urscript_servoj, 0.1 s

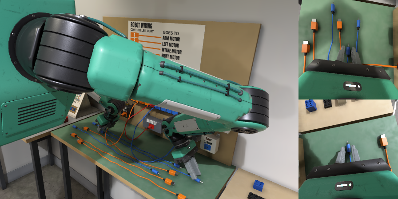R joints 69 38 -110 94 -126 92 -21, 526 -325 828, -1 -57 -82, -100 1 0, 22. L joints 68 27 -109 92 -126 96 -18, 525 227 827, 5 58 -81, 100 -9 0, 22. Torso joints 760. Base. Camera -146 -589 1385, 75 57 -35, 62 -79 5
servoj([1.1979, 0.6644, -1.9173, 1.6345, -2.1977, 1.6035, -0.3647]) # right
rq_move(204) # right
servoj([1.1790, 0.4715, -1.9083, 1.6047, -2.1949, 1.6799, -0.3199]) # left
rq_move(204) # left
set_torso([0.760])
set_base([0.000, 0.000, 0.0000])

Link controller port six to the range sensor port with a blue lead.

servoj([1.1819, 0.6561, -1.9220, 1.6139, -2.2085, 1.5857, -0.3645]) # right
servoj([1.1647, 0.4621, -1.9137, 1.5794, -2.2041, 1.6615, -0.3223]) # left
